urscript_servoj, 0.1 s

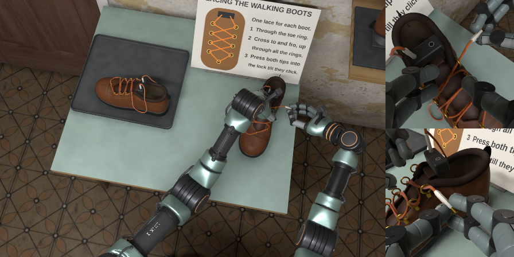R joints 68 2 37 58 -78 32, 778 -73 889, 36 81 -46, 88 -46 -12, 0, tips 0 -7 145, 12 8 147, -12 4 145. L joints 69 -19 56 0 -93 63, 748 9 922, 49 -25 -83, -64 -76 -14, 23, tips 0 21 146, 12 -19 147, -12 -19 147. Torso joints 490. Base. Camera 133 41 2144, 34 13 -93, 38 -93 1
servoj([1.1821, 0.0421, 0.6538, 1.0179, -1.3657, 0.5553]) # right
rq_move(255) # right
set_thumb([0.000, -0.007, 0.145]) # right
set_index([0.012, 0.008, 0.147]) # right
set_middle([-0.012, 0.004, 0.145]) # right
servoj([1.2039, -0.3293, 0.9819, -0.0044, -1.6238, 1.1017]) # left
rq_move(208) # left
set_thumb([0.000, 0.021, 0.146]) # left
set_index([0.012, -0.019, 0.147]) # left
set_middle([-0.012, -0.019, 0.147]) # left
set_torso([0.490])
set_base([0.000, 0.000, 0.0000])

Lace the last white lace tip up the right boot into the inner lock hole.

servoj([1.2010, 0.0161, 0.7348, 0.8845, -1.4521, 0.8460]) # right
set_thumb([0.000, 0.000, 0.142]) # right
set_index([0.012, -0.001, 0.143]) # right
set_middle([-0.012, 0.003, 0.144]) # right
servoj([1.1688, -0.2847, 1.0469, 0.1341, -1.5974, 0.9011]) # left
rq_move(183) # left
set_thumb([0.000, 0.027, 0.146]) # left
set_index([0.012, -0.026, 0.147]) # left
set_middle([-0.012, -0.026, 0.147]) # left
set_base([0.000, 0.000, -0.0002])
